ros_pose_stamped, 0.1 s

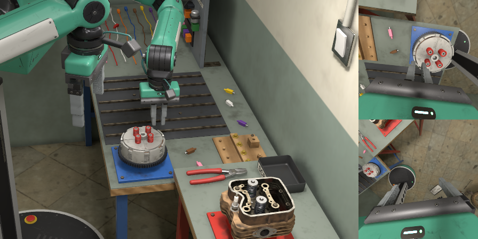R 394 -425 502, 0 0 -100, 0 -100 0, 110. L 428 75 140, 0 -1 -100, -93 -36 0, 16. Base. Camera 728 -1354 1138, -14 82 -56, 98 20 5
right_pose: {position: {x: 0.3937, y: -0.4246, z: 0.5021}, orientation: {x: -1.000, y: 0.000, z: 0.001, w: 0.001}}
right_gripper: {position: 0.1100}
left_pose: {position: {x: 0.4285, y: 0.0754, z: 0.1397}, orientation: {x: 0.823, y: -0.567, z: 0.004, w: 0.001}}
left_gripper: {position: 0.0159}
base: {forward: 0.0000, left: 0.0000, turn_left: 0.000}

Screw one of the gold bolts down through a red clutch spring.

right_pose: {position: {x: 0.3943, y: -0.4241, z: 0.5021}, orientation: {x: -1.000, y: 0.000, z: 0.001, w: 0.000}}
left_pose: {position: {x: 0.4745, y: 0.0979, z: 0.1340}, orientation: {x: 0.852, y: -0.524, z: 0.003, w: 0.001}}
base: {forward: -0.0001, left: 0.0002, turn_left: 0.000}
